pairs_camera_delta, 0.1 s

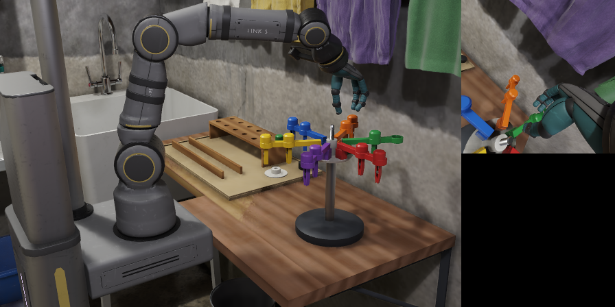R 260 -103 1226, 5 93 36, 87 -22 45, 33, tips 13 16 105, 18 62 106, 4 62 105. Base. Camera 632, -3 -94 -34

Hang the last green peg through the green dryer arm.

position x=-17 y=-13 z=+65 rotation rx=+0.1 ry=-0.2 rz=+0.0 grip=+1 thumb thumb_x=+0 thumb_y=+0 thumb_z=+0 index index_x=+0 index_y=-1 index_z=+0 middle middle_x=+0 middle_y=+0 middle_z=+0
